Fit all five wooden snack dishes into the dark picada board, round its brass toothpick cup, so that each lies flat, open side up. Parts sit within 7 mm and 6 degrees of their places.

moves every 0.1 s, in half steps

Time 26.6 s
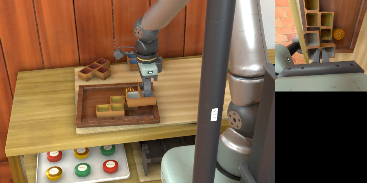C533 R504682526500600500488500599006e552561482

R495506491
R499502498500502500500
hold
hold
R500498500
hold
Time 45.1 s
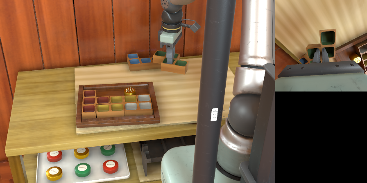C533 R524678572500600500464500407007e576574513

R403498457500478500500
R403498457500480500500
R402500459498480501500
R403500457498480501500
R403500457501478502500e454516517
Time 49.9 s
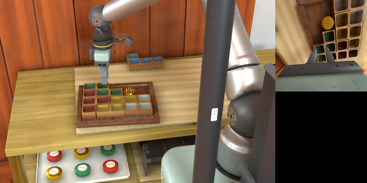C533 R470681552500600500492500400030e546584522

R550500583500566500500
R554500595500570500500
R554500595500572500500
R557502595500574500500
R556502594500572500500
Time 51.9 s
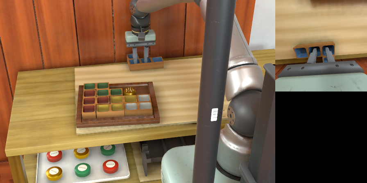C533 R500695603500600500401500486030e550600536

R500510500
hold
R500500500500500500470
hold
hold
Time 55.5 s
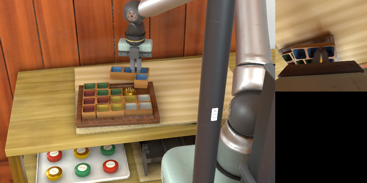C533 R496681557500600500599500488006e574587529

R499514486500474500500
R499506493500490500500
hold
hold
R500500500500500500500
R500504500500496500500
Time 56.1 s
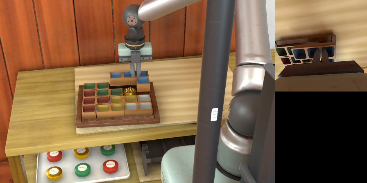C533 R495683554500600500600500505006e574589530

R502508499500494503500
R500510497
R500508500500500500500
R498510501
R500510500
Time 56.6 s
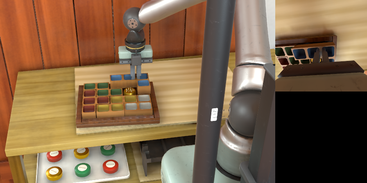C533 R495686554500600500600500508006e574590531

R499510498
R497510497
R499510496
R500510497
R499510498
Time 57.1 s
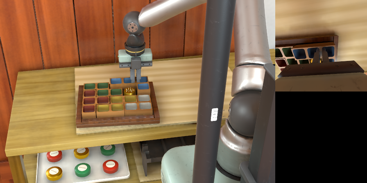C533 R495689553500600500600500508006e574591531

R499510498
R499510498
R500510500
R500512500
R502510499
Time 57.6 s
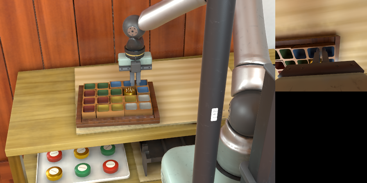C533 R495692553500600500600500508006e573592533

R500506500
hold
hold
R500500500
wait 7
R500500500500500500524
hold
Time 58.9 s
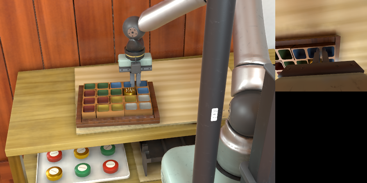C533 R495693553500600500600500508019e572592533

hold
hold
hold
R500492500
R500478500
R501450502
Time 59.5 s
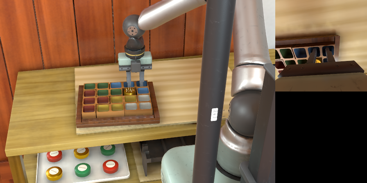C533 R495690553500600500600500508030e573591532

R501422502
R500408500
R499408498
R499430498
R500456500e508492491
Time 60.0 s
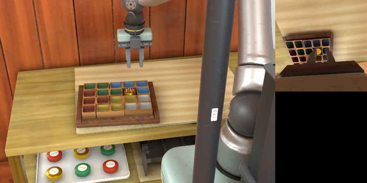C533 R495670553500600500600500508030e576582523

R500480500e506500498
R501494502
hold
hold
hold
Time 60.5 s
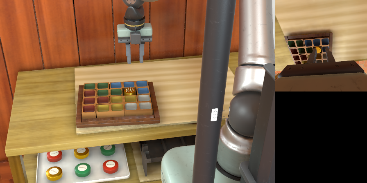C533 R495666553500600500600500508030e577582523

hold
hold
hold
hold
hold
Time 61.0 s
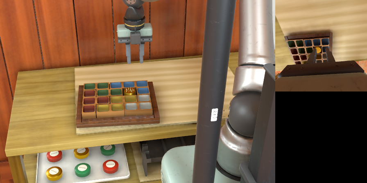C533 R495666553500600500600500508030e577582523

hold
hold
hold
hold
hold
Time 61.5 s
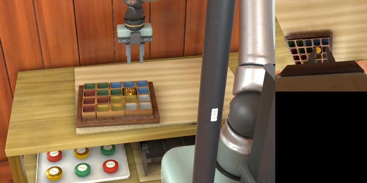C533 R495666553500600500600500508030e577582523

done
